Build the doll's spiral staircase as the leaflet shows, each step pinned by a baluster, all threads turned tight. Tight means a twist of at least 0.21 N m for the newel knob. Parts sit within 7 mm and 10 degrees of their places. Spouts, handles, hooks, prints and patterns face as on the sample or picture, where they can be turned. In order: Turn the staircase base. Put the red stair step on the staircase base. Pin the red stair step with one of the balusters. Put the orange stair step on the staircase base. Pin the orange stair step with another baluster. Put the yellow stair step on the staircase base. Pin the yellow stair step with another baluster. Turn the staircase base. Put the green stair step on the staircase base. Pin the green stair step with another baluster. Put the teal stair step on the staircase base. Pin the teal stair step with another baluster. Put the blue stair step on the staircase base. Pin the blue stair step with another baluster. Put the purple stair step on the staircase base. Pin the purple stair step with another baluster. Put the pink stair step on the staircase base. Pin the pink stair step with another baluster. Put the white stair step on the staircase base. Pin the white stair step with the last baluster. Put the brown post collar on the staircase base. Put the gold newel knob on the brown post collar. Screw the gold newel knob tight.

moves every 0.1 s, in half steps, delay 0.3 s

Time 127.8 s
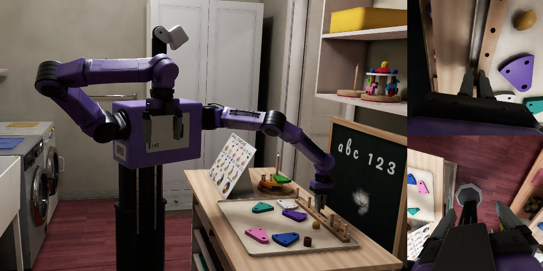C512 R470565531500600500419500441094e386519532 L640666650500600500402500482014e575564625

L494428562500480500500
L491434597502474501500
L490446617501472502500
L486460631501472502500e519480555
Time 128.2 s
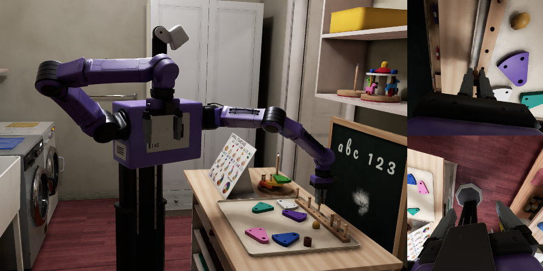C512 R470565531500600500419500441094e386519532 L640659652500600500402500479014e574560624

L482466632500472500500e518484557
L468468630500472500500e513480553
L455466625500472500500e510476550
L440466617502472501500e505472543
